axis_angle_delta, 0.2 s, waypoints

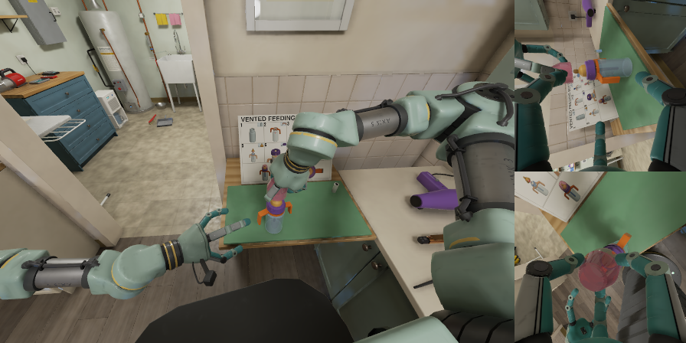R 439 -170 220, 40 5 -91, -91 -11 -40, 53, tips 0 -35 146, 29 16 146, -31 18 146. L 386 -31 147, 35 -90 -26, -55 3 -84, 113, tips 0 64 147, 55 -32 146, -56 -32 147. Base. Camera 107 -21 596, 73 -19 -66, -25 -97 0

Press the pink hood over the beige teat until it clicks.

right position: 0.0 0.2 -2.4; rotation: 0.29 0.96 -0.08 0.7; gripper: 3.9; thumb: 0.0 1.5 -0.5; index: -1.9 -1.0 -0.7; middle: 1.9 -1.5 -0.8
left position: 0.0 0.0 0.0; thumb: 0.0 0.0 0.0; index: 0.0 0.0 0.0; middle: 0.0 0.0 0.0
base: 0.0 0.0 0.0
